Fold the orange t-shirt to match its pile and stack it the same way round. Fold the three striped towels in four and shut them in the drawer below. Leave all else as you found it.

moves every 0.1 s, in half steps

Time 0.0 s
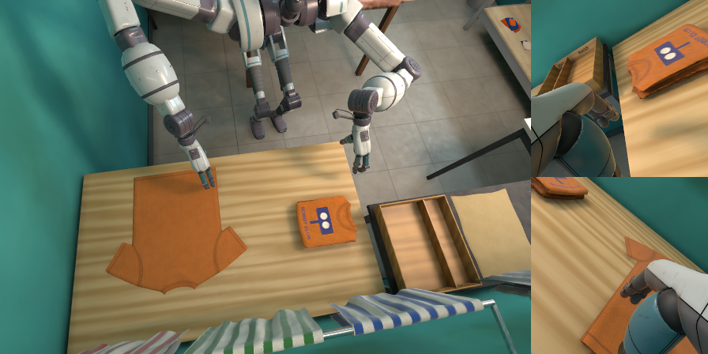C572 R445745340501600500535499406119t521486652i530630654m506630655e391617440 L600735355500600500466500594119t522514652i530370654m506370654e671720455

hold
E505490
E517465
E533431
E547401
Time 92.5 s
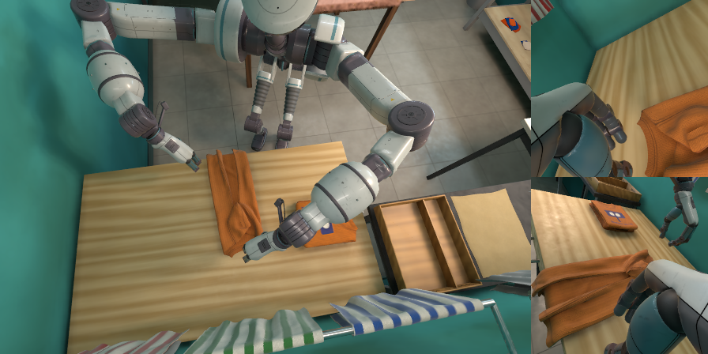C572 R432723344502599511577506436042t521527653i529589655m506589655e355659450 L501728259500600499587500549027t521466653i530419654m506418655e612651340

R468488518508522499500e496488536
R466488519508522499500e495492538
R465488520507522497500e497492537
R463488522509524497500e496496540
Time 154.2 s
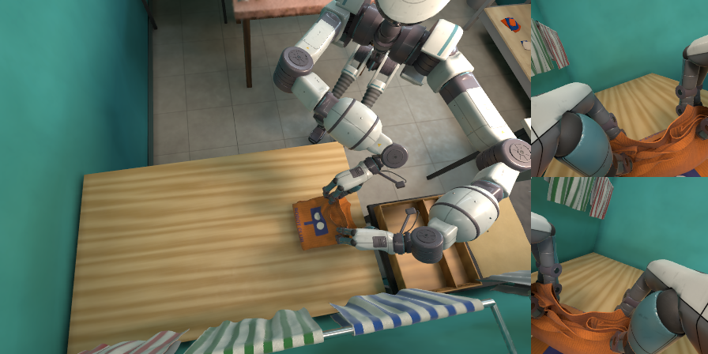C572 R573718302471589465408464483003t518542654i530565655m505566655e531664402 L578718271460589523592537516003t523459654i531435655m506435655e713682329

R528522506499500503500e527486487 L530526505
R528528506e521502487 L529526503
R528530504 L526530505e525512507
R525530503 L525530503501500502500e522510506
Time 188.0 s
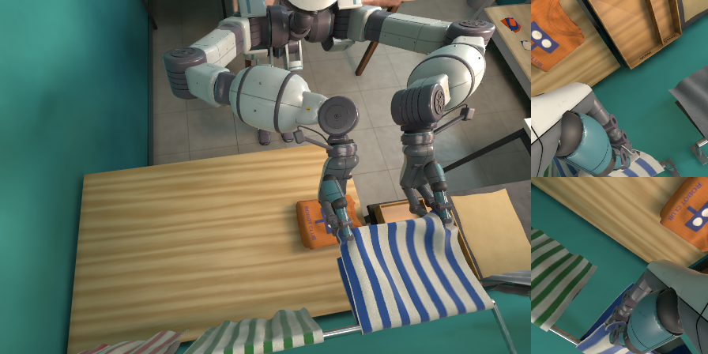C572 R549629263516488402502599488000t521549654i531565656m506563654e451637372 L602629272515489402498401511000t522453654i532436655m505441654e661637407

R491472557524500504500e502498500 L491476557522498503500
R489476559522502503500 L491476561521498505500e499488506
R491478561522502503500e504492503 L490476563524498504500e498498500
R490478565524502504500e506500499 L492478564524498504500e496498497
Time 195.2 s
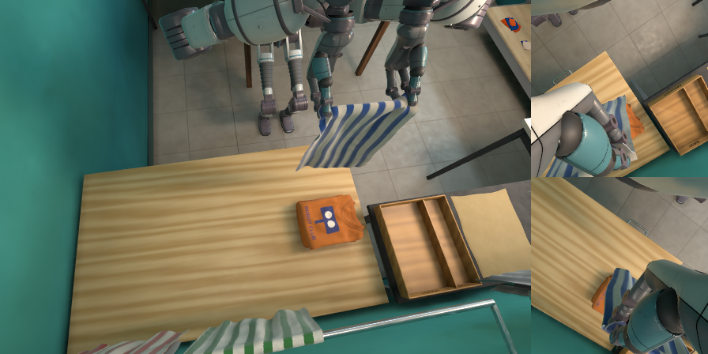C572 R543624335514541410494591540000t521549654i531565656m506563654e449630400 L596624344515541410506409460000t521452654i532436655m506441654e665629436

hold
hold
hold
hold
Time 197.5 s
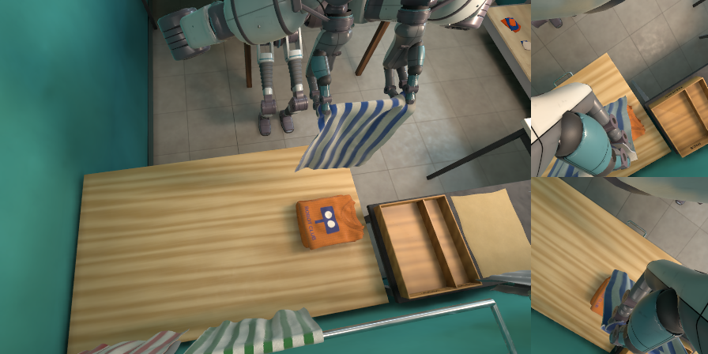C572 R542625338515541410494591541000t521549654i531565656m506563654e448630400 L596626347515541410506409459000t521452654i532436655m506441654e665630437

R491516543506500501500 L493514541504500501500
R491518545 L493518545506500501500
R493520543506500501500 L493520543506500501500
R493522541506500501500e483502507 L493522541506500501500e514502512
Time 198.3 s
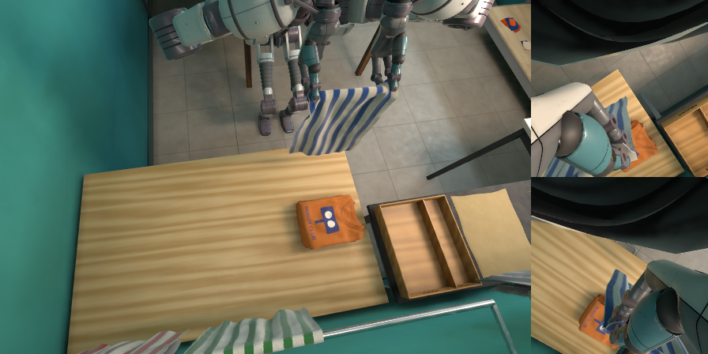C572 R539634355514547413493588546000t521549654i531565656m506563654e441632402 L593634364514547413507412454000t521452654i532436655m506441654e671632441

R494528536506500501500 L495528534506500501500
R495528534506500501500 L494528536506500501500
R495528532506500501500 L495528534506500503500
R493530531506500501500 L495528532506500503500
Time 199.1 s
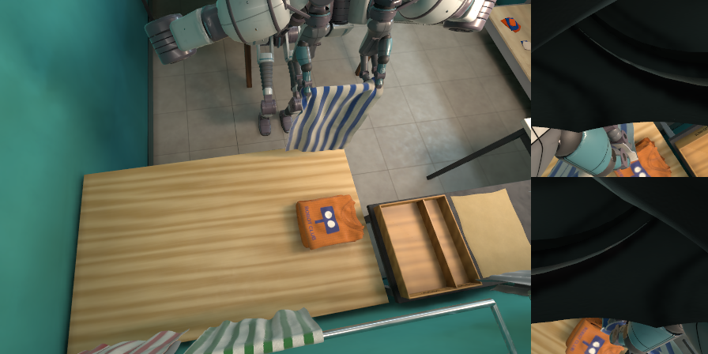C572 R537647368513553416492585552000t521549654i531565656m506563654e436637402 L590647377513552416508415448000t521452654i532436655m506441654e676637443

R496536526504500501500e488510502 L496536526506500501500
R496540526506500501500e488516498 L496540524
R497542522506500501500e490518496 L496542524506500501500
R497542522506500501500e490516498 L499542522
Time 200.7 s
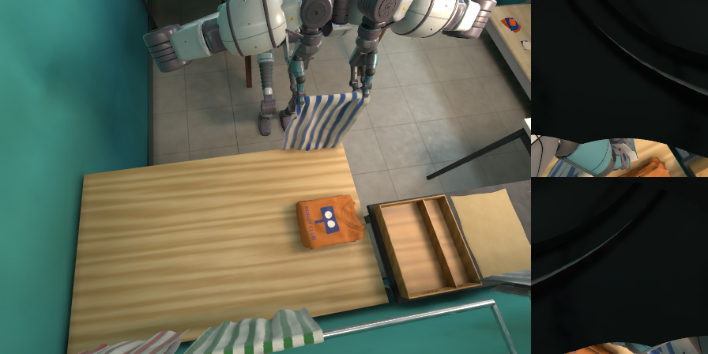C572 R536665373513557419491582557000t521549654i531565656m506563654e432644401 L590665382513557419509418443000t521453654i532436655m506441654e680643443

R505530470 L505530470
R505530470 L505530470
R505530470 L505528470
R505530470 L505530470
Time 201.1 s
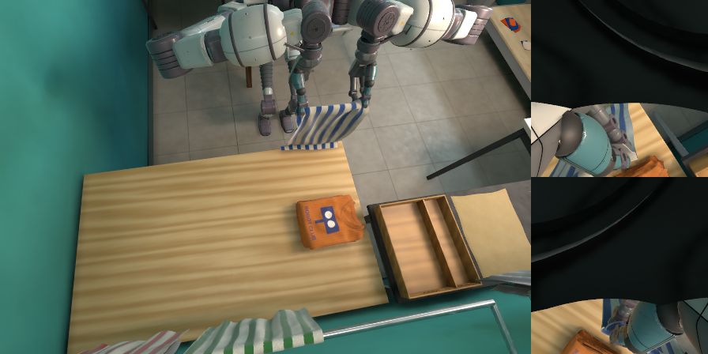C572 R537671367513558419490582557000t521549654i531565656m506563654e432648399 L591671375513557419509418443000t521453654i532436655m506441654e680647441

R505530470e497514495 L505532470
R505530470 L505530468
R503530470 L505528470e503512496
R505530470 L505530470
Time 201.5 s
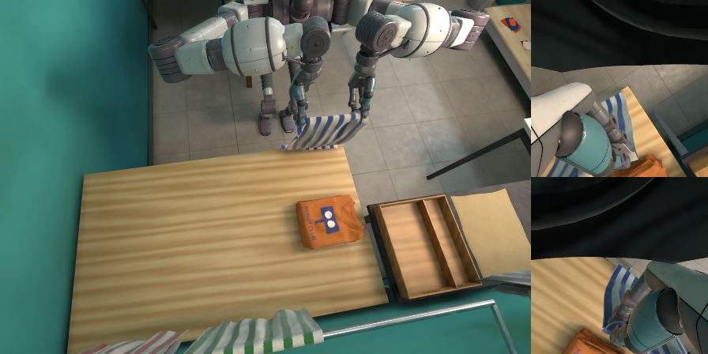C572 R538677361513558419491582557000t521549654i531565656m506563654e433651398 L592677369513557419509418443000t521453654i532436655m506441654e680651439

R505530470 L505530470
R505530470 L505530470
R503532470 L505530470
R503530470 L505530470
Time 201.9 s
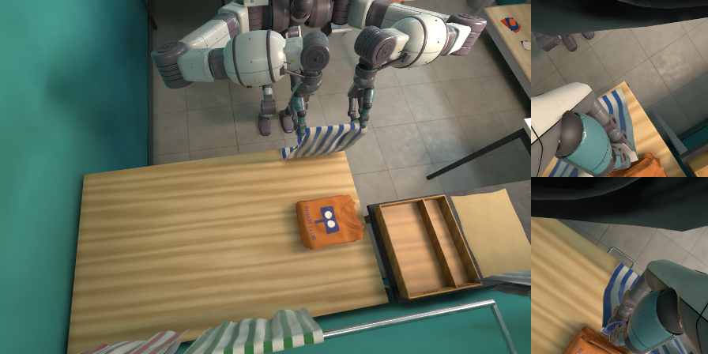C572 R539683354513557419491582557000t521549654i531565656m506563654e434655396 L593683363513557419509418443000t521453654i532436655m506441654e680654438

R505530470 L505530470
R505530470 L505530470
R505530470e503508496 L507530471
R503530470e501512496 L507530471
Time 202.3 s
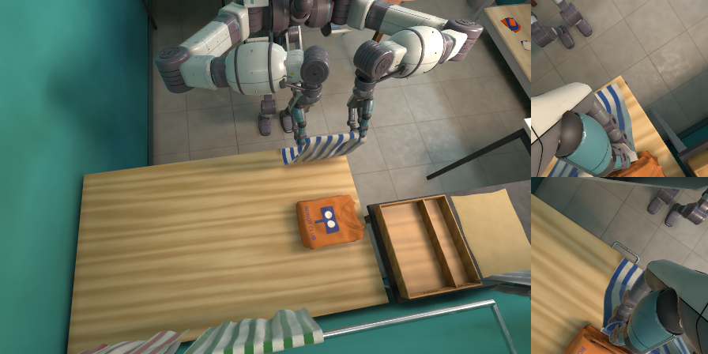C572 R540689348513558419491582557000t521549654i531565656m506563654e434658395 L594689357513558419509418443000t521453654i532436655m506441654e679658436

R505528470e503514494 L505530470
R505530470e505518493 L505530470
R505530470 L505530470
R505530470 L505530470
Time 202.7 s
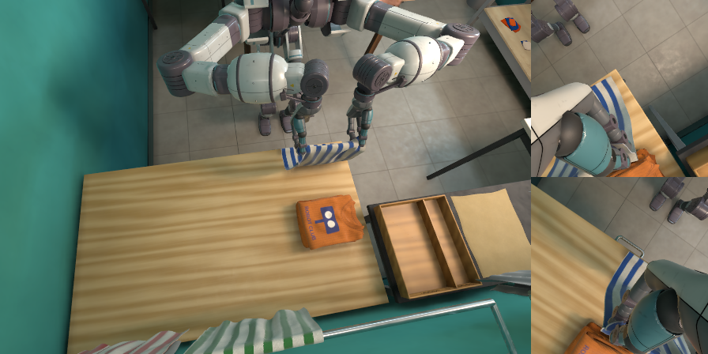C572 R541695342513557419491582557000t521549654i531565656m506563654e436661394 L595695351513557419509418443000t521453654i532436655m506441654e679661434

R504530472 L505530470e495508493
R505530470 L505528470
R503530470 L505528470
R505528470 L505530470
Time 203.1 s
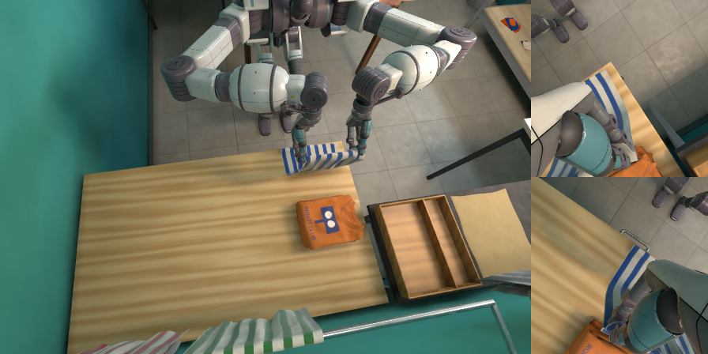C572 R542701336513557419491582557000t521549654i531565656m506563654e437665392 L596701345513557419509418443000t521453654i532436655m506441654e678664432

R505530470e503510496 L505530470
R505530470 L505530470
R503530470 L505530470
R505530470 L507532471
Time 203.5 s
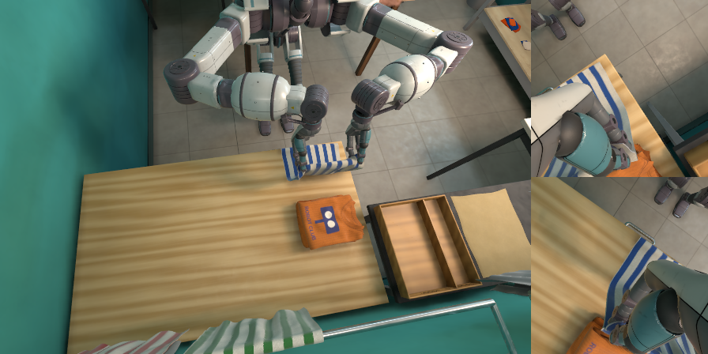C572 R543707330513557419491582557000t521549654i531565656m506563654e439668391 L596707339513558419509418443000t521453654i532436655m506441654e676667430

R505530470 L505530470
R505530470 L505530470
R505530470 L504530472
R504530472 L504528472
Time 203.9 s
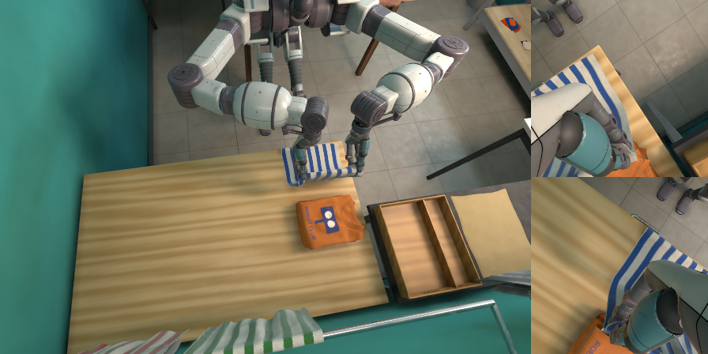C572 R544713324513557419491582557000t521549654i531565656m506563654e441671389 L598713333513558419509418443000t521453654i532436655m506441654e675670428

R502526476 L504524476
R501518482 L503518482
L502510490
R500502498
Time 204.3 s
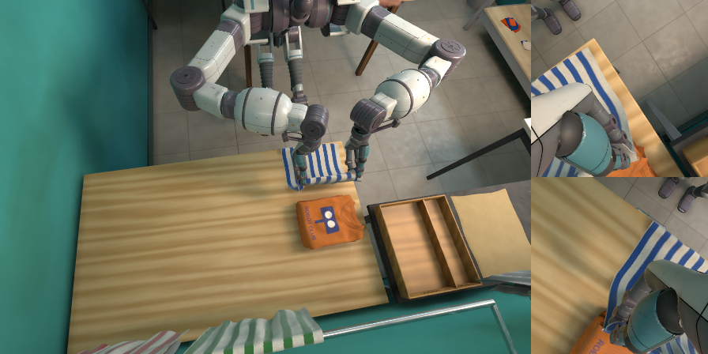C572 R544717321513557419491582557000t521549654i531565656m506563654e442673388 L598717329513557419509418443000t521453654i532436655m506441654e674672427

hold
hold
hold
R500500500
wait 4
R499490506 L501488506
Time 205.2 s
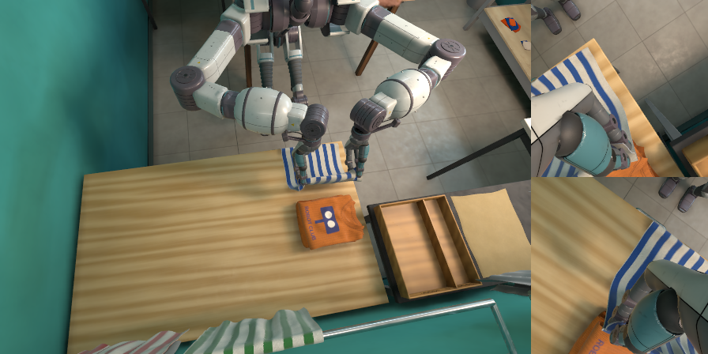C572 R544717321513557419491582556000t521549654i531565656m506563654e442673388 L598717329513557419509418443000t521453654i532436655m506441654e674673427

R498478514e493484505 L500476514
R497462522e491478507 L497464522
R496456528e491476507 L496458528e506476511
R496456528e491478507 L496456528e504472511
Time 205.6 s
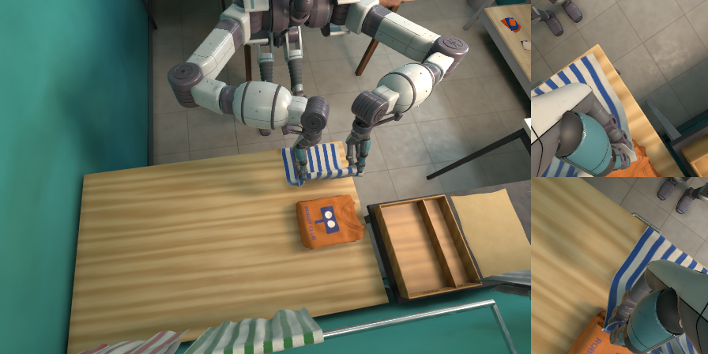C572 R544710325513557419491582556000t521549654i531565656m506563654e441670390 L597711333513557419509418444000t521453654i532436655m505441654e675670428

R496456528e491474509 L496454528
R496456528 L493458529
R495456530 L495458530
R495460532 L495458530
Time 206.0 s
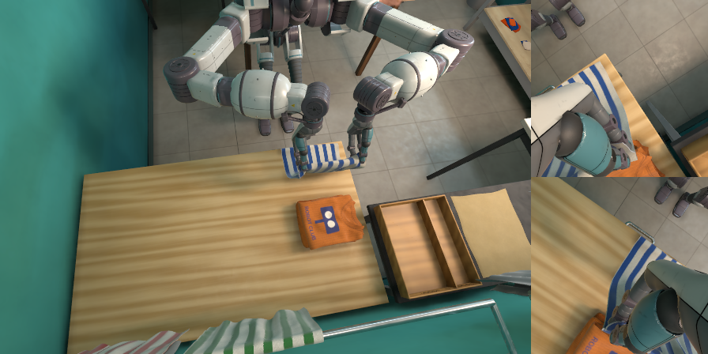C572 R543702331513557419491582556000t521549654i531565656m506563654e439665391 L596702339513557419509418444000t521453654i532436655m505441654e676665430

R495458532 L495456530
R495458532 L495458532
R495458532 L497462534
R495462532 L497460532
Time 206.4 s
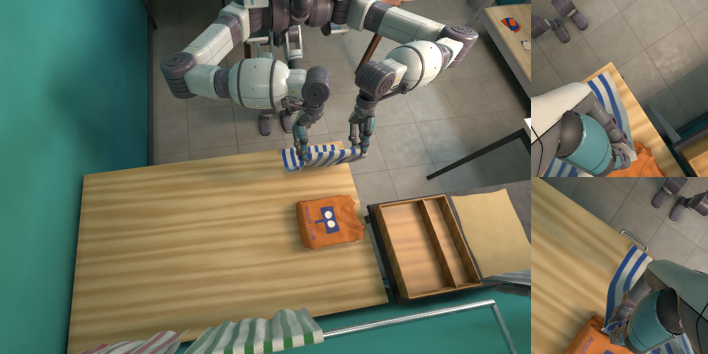C572 R542693337513557419491582556000t521549654i531565656m506563654e438662392 L595693346513557419509418444000t521453654i532436655m505441654e677661432

R495462532 L495460532
R495462534e492474511 L493462533e504478511
R495462534 L495464534e502472512
R494462536 L494462536
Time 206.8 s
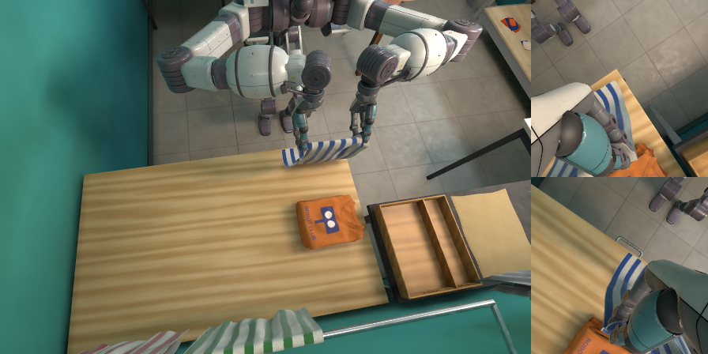C572 R540686344513557419491582556000t521549654i531565656m506563654e436657394 L594686352513557419509418444000t521453654i532436655m505441654e678657435

R496462536 L494462536
R494462536 L495464534
R495464534 L495464534
R494464536 L494462536
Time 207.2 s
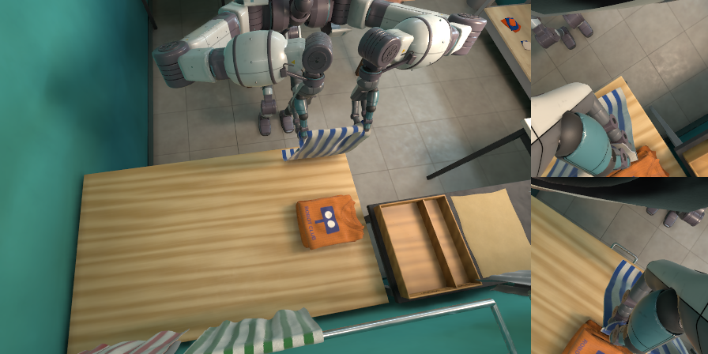C572 R539678351513557419491582556000t521549654i531565656m506563654e435653396 L593678360513557419509418444000t521453654i532436655m505441654e678653437

R494462536 L494462538
R494460538 L496460538
R494458538e496472514 L496458538e502474512
R494458540 L494458538e500470514
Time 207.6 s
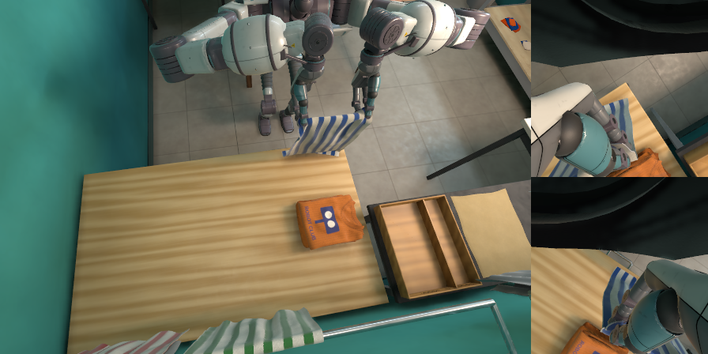C572 R538670359513557419491582556000t521549654i531565656m506563654e434649398 L592670367513557419509418444000t521453654i532436655m505441654e679648439

R494460540 L494460540
R493464541 L493464541
R494468540 L493470541
R493474541 L493474541
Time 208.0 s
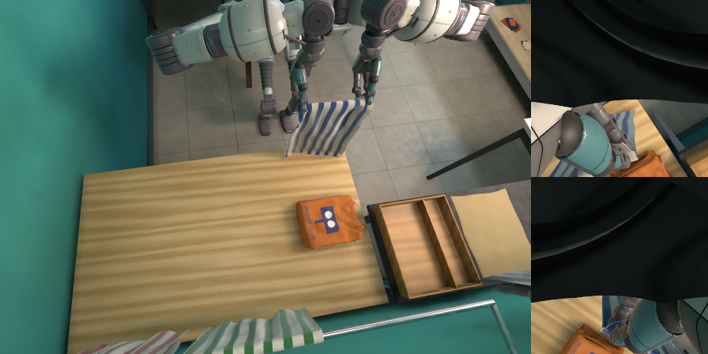C572 R537663367513557419491582556000t521549654i531565656m506563654e434644400 L591663376513557419509418444000t521453654i532436655m505441654e679644441

R493480541 L493480543
R493488545e492484513 L493488543e504486513
R493494547 L493494545e506486515
R492498549 L493498547e506488515
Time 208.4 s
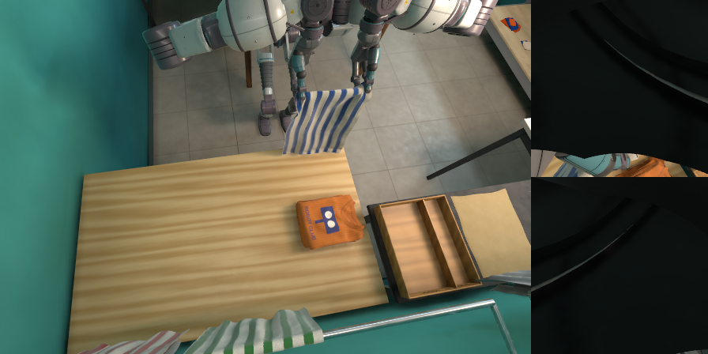C572 R535660376513557419491582556000t521549654i531565656m506563654e432641402 L589660384513557419509418444000t521453654i532436655m505441654e679641444

R492500549 L492500549e508492513
R494502540 L493500541e504492511
R495500530 L495498532
R498500516 L498500516
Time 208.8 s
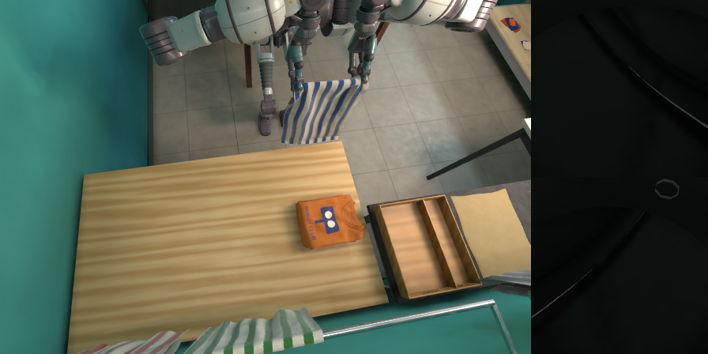C572 R534660384513557419491582556000t521549654i531565656m506563654e431640404 L588660393513557419509418444000t521453654i532436655m505441654e680639446

hold
hold
hold
hold
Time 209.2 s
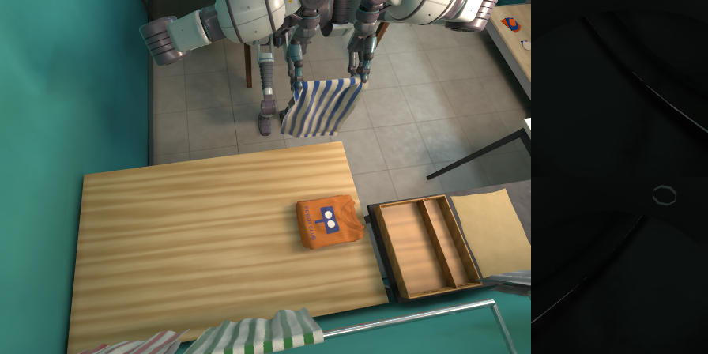C572 R534660385513557419491582557000t521549654i531565656m506563654e431640404 L588660394513557419509418443000t521453654i532436655m505441654e680639446

hold
hold
hold
hold
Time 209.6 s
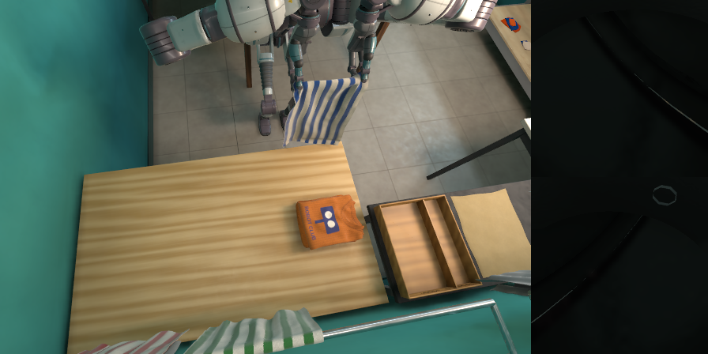C572 R534660385513557419491582557000t521549654i531565656m506563654e431640404 L588660394513557419509418443000t521453654i532436655m505441654e680639446

hold
hold
hold
hold
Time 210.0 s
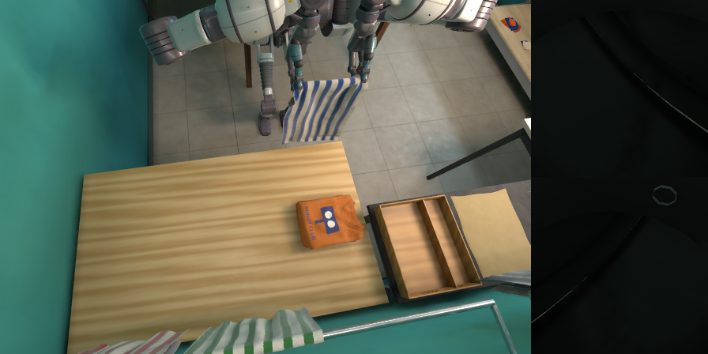C572 R534660385513557419491582557000t521549654i531565656m506563654e431640404 L588660394513557419509418443000t521453654i532436655m505441654e680639446

hold
hold
hold
hold
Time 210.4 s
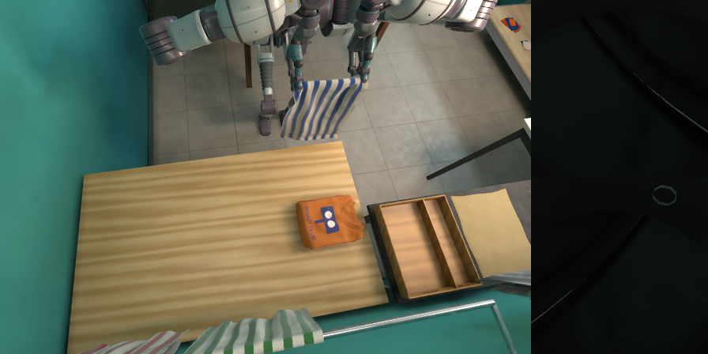C572 R534660385513557419491582557000t521549654i531565656m506563654e431640404 L588660394513557419509418443000t521453654i532436655m505441654e680639446

hold
hold
hold
hold
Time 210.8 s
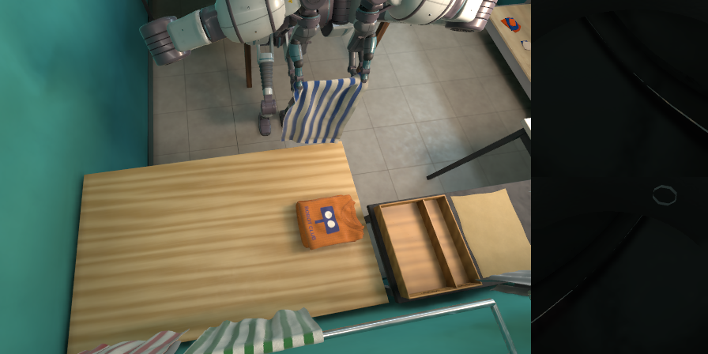C572 R534660385513557419491582557000t521549654i531565656m506563654e431640404 L588660394513557419509418443000t521453654i532436655m505441654e680639446

hold
hold
hold
hold
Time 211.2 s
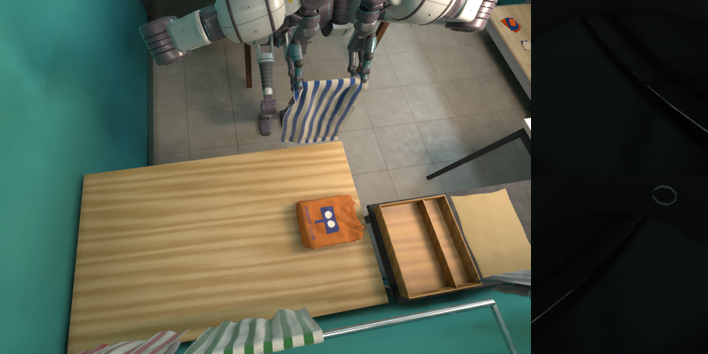C572 R534660385513557419491582557000t521549654i531565656m506563654e431640404 L588660394513557419509418443000t521453654i532436655m505441654e680639446

hold
hold
hold
hold
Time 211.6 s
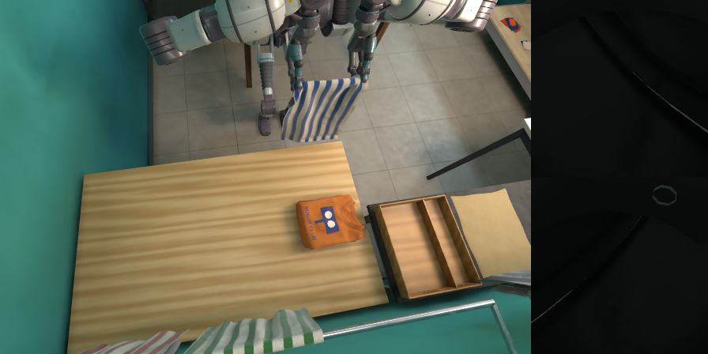C572 R534660385513557419491582557000t521549654i531565656m506563654e431640404 L588660394513557419509418443000t521453654i532436655m505441654e680639446

hold
hold
hold
hold
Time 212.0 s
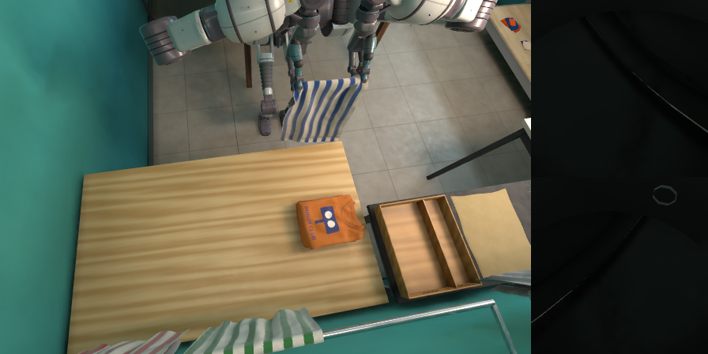C572 R534660385513557419491582557000t521549654i531565656m506563654e431640404 L588660394513557419509418443000t521453654i532436655m505441654e680639446

hold
hold
hold
hold
